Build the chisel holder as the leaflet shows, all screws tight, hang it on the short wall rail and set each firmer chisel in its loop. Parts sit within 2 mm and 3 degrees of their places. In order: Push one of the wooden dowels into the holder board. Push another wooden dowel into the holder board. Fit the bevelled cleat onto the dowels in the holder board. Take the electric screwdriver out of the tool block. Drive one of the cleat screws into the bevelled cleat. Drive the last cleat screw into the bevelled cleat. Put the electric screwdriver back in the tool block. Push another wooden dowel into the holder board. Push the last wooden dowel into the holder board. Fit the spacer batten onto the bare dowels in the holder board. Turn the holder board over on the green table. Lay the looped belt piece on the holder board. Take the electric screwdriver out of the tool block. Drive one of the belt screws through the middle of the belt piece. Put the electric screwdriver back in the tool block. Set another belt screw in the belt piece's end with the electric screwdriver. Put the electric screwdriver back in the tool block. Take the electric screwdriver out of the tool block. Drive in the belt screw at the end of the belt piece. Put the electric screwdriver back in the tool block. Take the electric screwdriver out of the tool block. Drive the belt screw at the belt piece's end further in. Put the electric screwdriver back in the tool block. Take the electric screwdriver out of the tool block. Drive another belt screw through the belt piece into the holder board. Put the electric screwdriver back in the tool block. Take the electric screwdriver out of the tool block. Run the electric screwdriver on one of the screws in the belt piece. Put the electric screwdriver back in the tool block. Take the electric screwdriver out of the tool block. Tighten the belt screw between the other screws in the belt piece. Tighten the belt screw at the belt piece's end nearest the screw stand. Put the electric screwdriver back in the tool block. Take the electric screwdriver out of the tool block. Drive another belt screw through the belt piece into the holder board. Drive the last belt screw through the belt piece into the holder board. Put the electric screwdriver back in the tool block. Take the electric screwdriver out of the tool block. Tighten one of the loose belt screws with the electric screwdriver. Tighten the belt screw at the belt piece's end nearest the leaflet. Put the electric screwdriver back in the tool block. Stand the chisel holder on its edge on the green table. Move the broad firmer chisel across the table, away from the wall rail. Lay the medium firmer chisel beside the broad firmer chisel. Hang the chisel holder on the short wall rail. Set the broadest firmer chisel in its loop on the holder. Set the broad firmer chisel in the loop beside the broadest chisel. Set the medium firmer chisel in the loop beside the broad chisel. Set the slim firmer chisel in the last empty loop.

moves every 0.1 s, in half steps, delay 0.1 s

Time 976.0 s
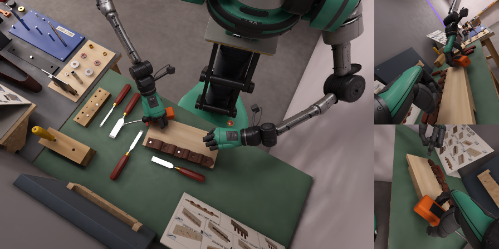C570 R485712335500600500535500406064t515507625i524586625m506586625r490540567l479539559e439624423 L532699307450587500587550501000t521456581i517452625m506456574r490460566l478461560e649665347

hold
hold
Ri500499500m500499500
Rt500504500i500495500m500495500
hold
Ri500495500m500495500
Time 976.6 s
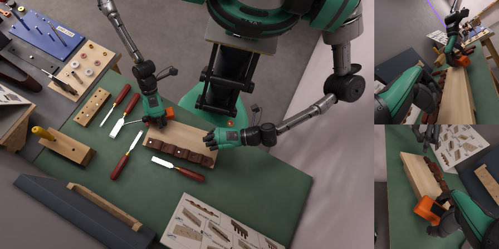C570 R485712335500600500528500404059t515509625i524583625m506583625r490540567l479539559e439625423 L532699307450587500587550501000t521456581i517452625m506456574r490460566l478461560e649665347

Rt500503500i500495500m500495500
Rt500504500i500495500m500495500
Ri500495500m500495500
Rt500504500i500495500m500495500
Rt500504500i500495500m500495500
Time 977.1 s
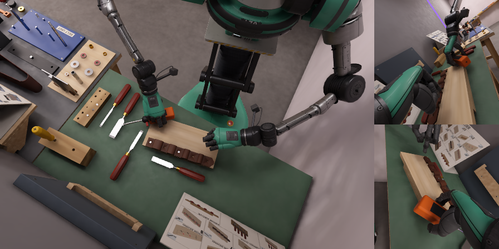C570 R485712335500600500528500404046t515514625i524576625m506575625r490540567l479539559e439625423 L532699307450587500587550501000t521456581i517452625m506456574r490460566l478461560e649665347

Rt500505500i500495500m500495500
Rt500505500i500495500m500495500r500500499
Rt500505500i500494500m500495500
R500502502t500506500i500494500m500494500
Rt500507499i500493499m500494499
